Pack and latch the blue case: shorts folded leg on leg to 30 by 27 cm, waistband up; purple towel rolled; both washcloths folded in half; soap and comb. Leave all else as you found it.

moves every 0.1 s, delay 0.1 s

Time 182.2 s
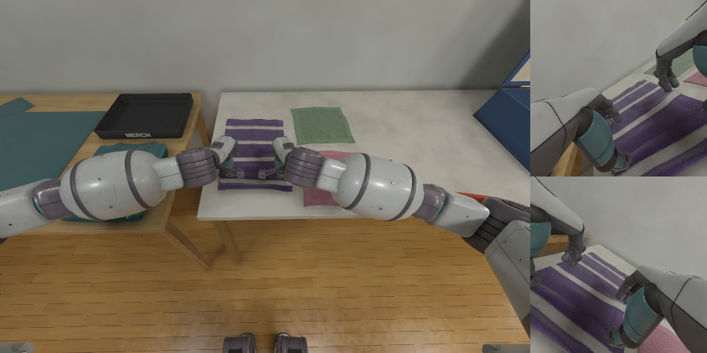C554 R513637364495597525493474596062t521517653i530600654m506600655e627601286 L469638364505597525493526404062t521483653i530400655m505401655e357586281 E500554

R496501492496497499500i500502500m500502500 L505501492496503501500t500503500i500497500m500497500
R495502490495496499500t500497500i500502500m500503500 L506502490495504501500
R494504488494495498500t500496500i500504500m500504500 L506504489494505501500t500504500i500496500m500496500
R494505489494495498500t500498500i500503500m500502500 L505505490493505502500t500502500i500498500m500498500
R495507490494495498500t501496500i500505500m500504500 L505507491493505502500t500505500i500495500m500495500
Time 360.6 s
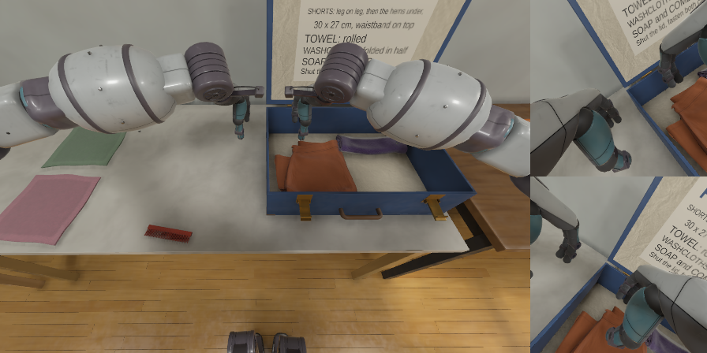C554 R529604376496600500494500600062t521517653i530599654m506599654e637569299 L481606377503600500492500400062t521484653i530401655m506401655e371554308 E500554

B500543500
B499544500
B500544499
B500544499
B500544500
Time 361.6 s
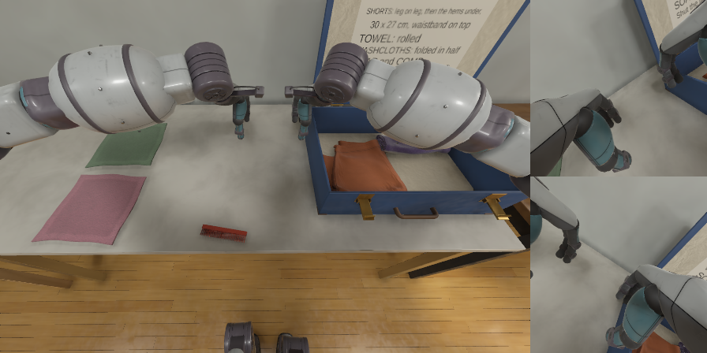C554 R529604376496600500494500600062t521517653i530599654m506599654e637569299 L481606377503600500492500400062t521484653i530401655m506401655e372554308 E500554

B500544500
B500544500
B500545500
B499545500
B499544500
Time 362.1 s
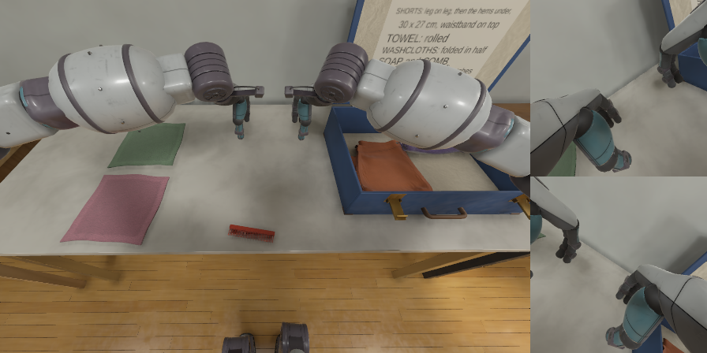C554 R529604376496600500494500600062t521517653i530599654m506599654e637569299 L481606377503600500492500400062t521484653i530401655m506401655e371554308 E500554

B500544500
B500544500
B500544500
B499543499
B500542499
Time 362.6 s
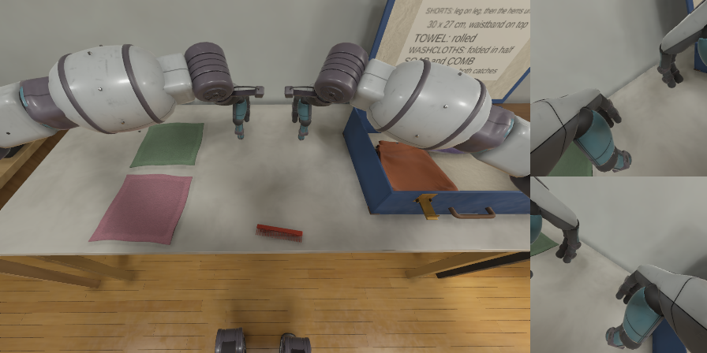C554 R529604376496600500494500600062t521517653i530599654m506599654e637569299 L481606377503600500492500400062t521484653i530401655m506401655e372554308 E500554

B500542500
B500542500
B499541500
B499541500
B499540500
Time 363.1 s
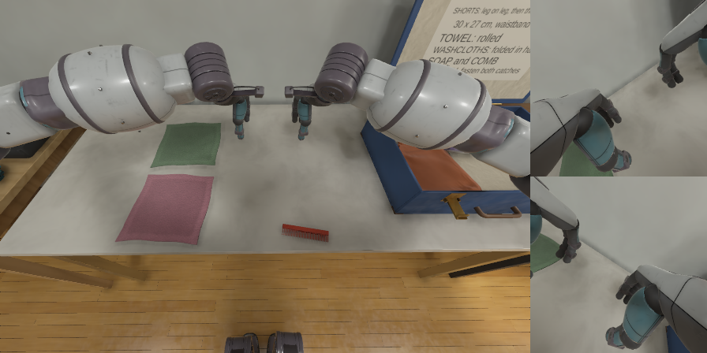C554 R529604376496600500494500600062t521517653i530599654m506599654e637569299 L481606377503600500492500400062t521484653i530401655m506401655e372554308 E500554

B500539500
B500538500
B500538500
B500538500
B500537500
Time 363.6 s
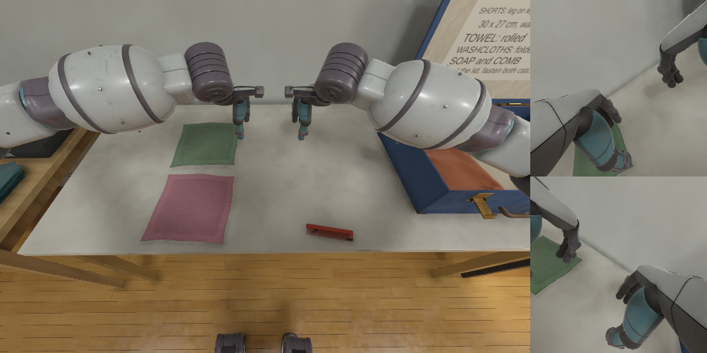C554 R529604376496600500494500600062t521517653i530599654m506599654e637569299 L481606377503600500492500400062t521484653i530401655m506401655e371554308 E500554

B500536500
B499534500
B499534500
B500533500
B500532500
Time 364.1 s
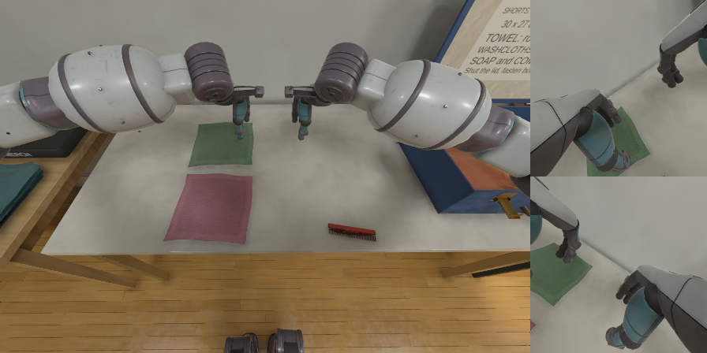C554 R529604376496600500494500600062t521517653i530599654m506599654e636569299 L481606377503600500492500400062t521484653i530401655m506401655e371554308 E500554

B500531500
B500530500
B500529499
B500528500
B499527500
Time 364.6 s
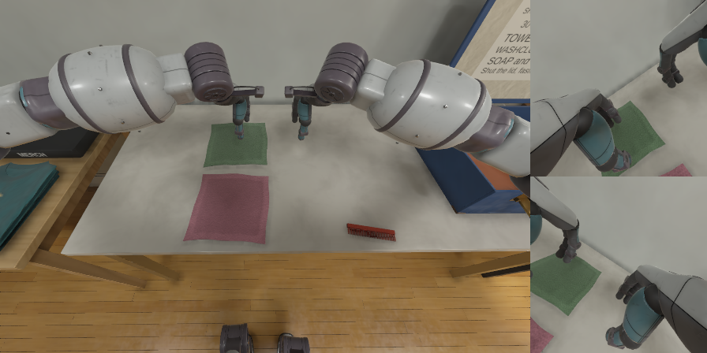C554 R529604376496600500494500600062t521517653i530599654m506599654e636569299 L481606377503600500492500400062t521484653i530401655m506401655e371554308 E500554

B500525500
B500524500
B500523500
B499523500
B500521500
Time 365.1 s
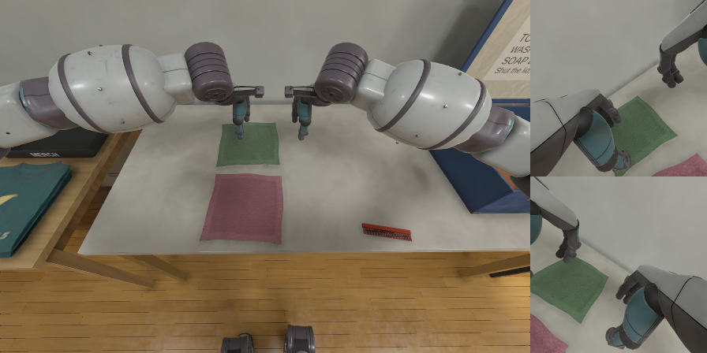C554 R529604376496600500494500600062t521517653i530599654m506599654e636569299 L481606377503600500492500400062t521484653i530401655m506401655e370554308 E500554

B500520500
B500518500
B500517500
B500516500
B500515500
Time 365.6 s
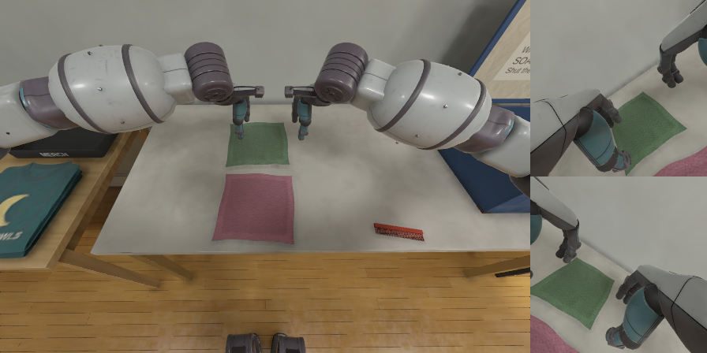C554 R529604376496600500494500600062t521517653i530599654m506599654e636569299 L481606377503600500492500400062t521484653i530401655m506401655e370554308 E500554

B500514500
B500512500
B500510500
B500509500
B500508500
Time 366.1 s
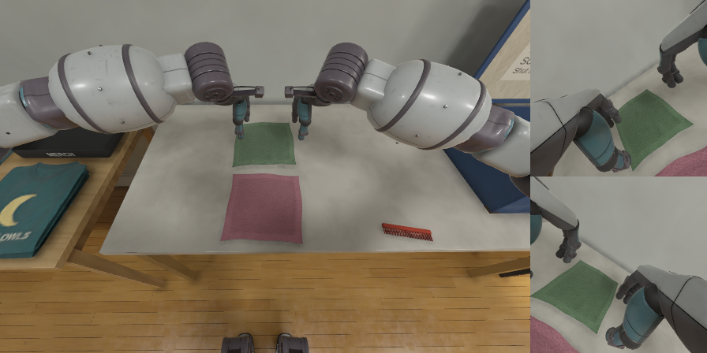C554 R529604376496600500494500600062t521517653i530599654m506599654e635569299 L481606377503600500492500400062t521484653i530401655m506401655e369554308 E500554

R500500500 B500507500
B500505500
B500504500
hold
hold
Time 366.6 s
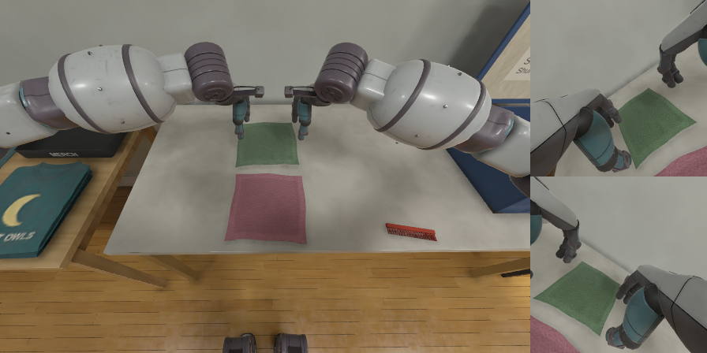C554 R529604376496600500494500600062t521517653i530599654m506599654e635569299 L481606377503600500492500400062t521484653i530401655m506401655e370554308 E500554

hold
R499503505 L500502505
R498506511t500501500i500499500 L500505511t500499500
R497510518 L499510517
R496513523i500500501 L499513522
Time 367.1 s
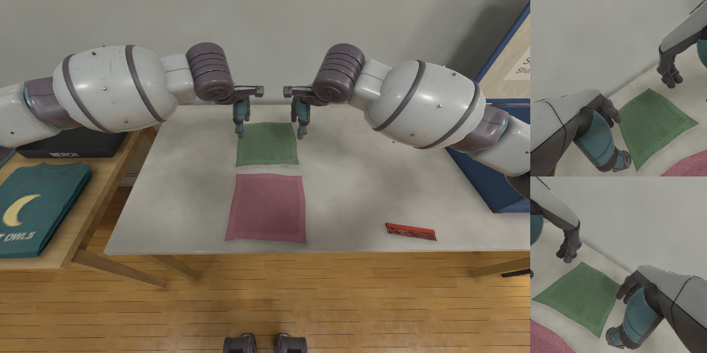C554 R528605379496600500494500600062t521517653i530599654m506599654e634570300 L481607380503600499492500400062t521483653i530401655m506401655e370555309 E500554

R495516526i500499500 L499516525
R495519527 L500518526e509506506
R496520527m500499500 L500520525t500499500i500501500m500501500e509506506
R496521525t500501500 L499521524
R496521523e489506507 L499522521t500496500i500502500
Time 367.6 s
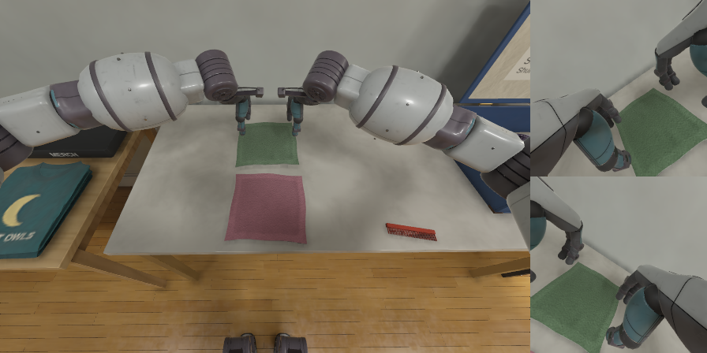C554 R526615393496600499494501600060t522517653i530598654m506599654e626574305 L481617393503600499492499400061t521483653i530402655m506401655e375559312 E500554

R497523521m500499500 L499523520t500499500i500501500m500501500
R497523519 L499523519
R497525517t500501500i500499500 L500524517m500501500
R498525516t500504500i500498500m500499500 L501524515e508509503
R499525515t500501500i500499500 L500525514e507509502
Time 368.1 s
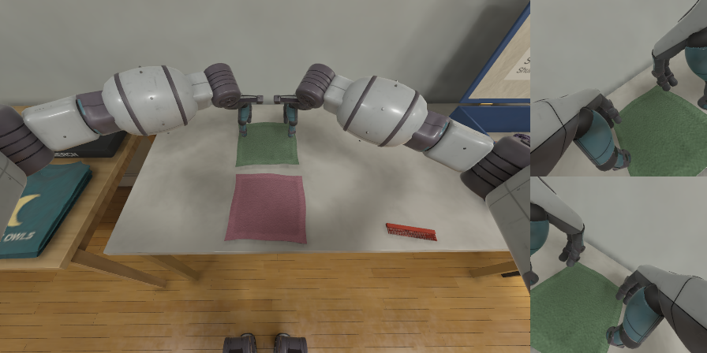C554 R524626402496600499494501600059t522518653i530597654m506598654e622578307 L481627401503600499492499400058t521481653i530403655m506402655e379563313 E500554

R500525513t500503500i500498500m500499500 L500526512t500499500i500501500e507511502
R499527510t500499500i500501500 L500527511e507513501
R499529508i500501500 L500527509e507513501
R500528508i500501500 L500528508e507512500
R500528505 L500528505
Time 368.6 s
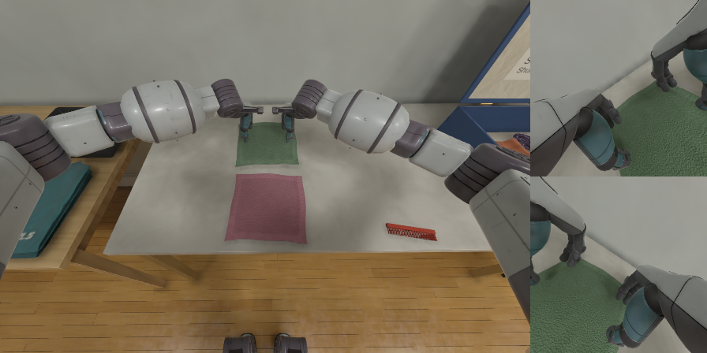C554 R524639408496600499494500600057t522520653i530597655m506597654e617583308 L481640407503600499492499400057t521481653i530403655m506403655e383569315 E500554

R500525503 L500525503
R500520500 L500520501
R500514500 L500515500
R500507500 L500506501
Rm499500500 L500503500
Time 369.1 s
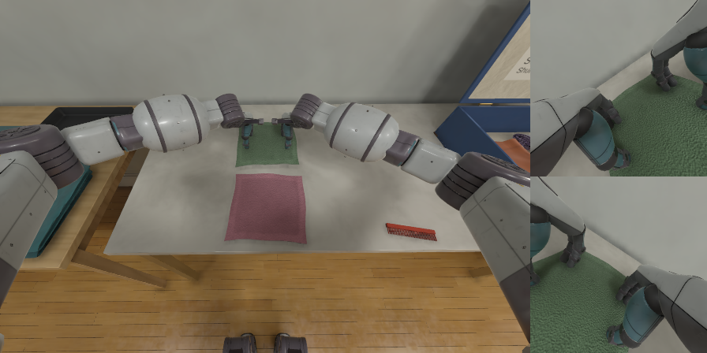C554 R524649410496600500494500600057t522519653i530597654m506596654e615588307 L481651408503600500492500400057t521481653i530403655m506403654e386575314 E500554

hold
Lm500501500
Rm500501501 L500501500
Rt499500500
R501503499500500500500 L500502500501500500500t500501500
R501503499501500500500t499500501
L500503500502500500500
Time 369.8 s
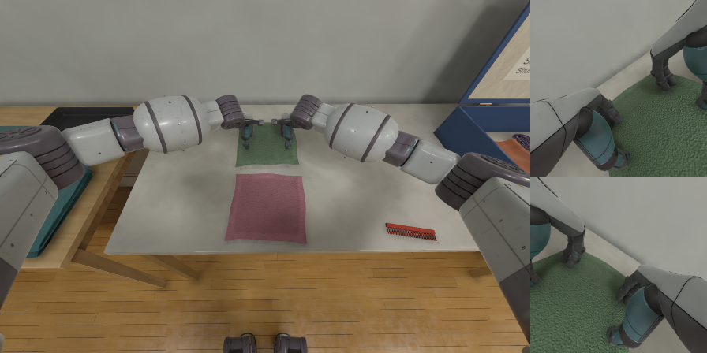C554 R524649410496600501494499600057t521519653i530597654m506596654e615588307 L481652409503600500492501400057t521480653i530403655m506403654e386575314 E500554

R500503500501500500500
Ri501499500
Rt500499500
hold
hold
